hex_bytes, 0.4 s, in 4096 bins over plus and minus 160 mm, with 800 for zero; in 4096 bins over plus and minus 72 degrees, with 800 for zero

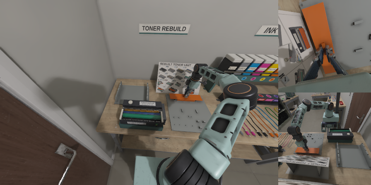R 438 625 597, -1 100 1, -8 0 -100, 11. Base. Camera 1560, 0 70 71, 100 0 0

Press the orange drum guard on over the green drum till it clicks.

7FF7FE7B1800800800FFF800800800
